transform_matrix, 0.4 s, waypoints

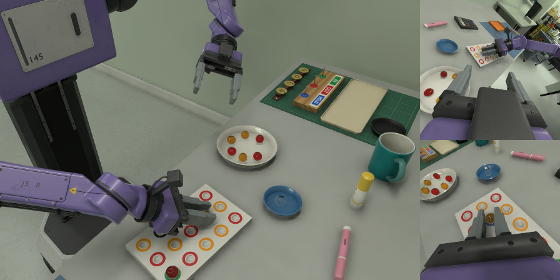R 653 -20 35, 40 73 -56, 87 -48 -1, 22. L 506 176 177, 50 -78 -38, -72 -62 32, 80. Camera 954 -339 612, -51 56 -65, 74 67 0
right matrix: 0.278 0.875 0.397 0.653 0.488 -0.484 0.726 -0.020 0.828 -0.008 -0.561 0.035; gripper: 0.022
left matrix: 0.487 -0.716 0.499 0.506 -0.111 -0.618 -0.778 0.176 0.866 0.324 -0.381 0.177; gripper: 0.080

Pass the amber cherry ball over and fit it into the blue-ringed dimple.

right matrix: 0.279 0.875 0.396 0.653 0.489 -0.485 0.725 -0.019 0.826 -0.009 -0.563 0.035; gripper: 0.034
left matrix: 0.488 -0.713 0.503 0.507 -0.107 -0.621 -0.777 0.176 0.866 0.325 -0.379 0.176
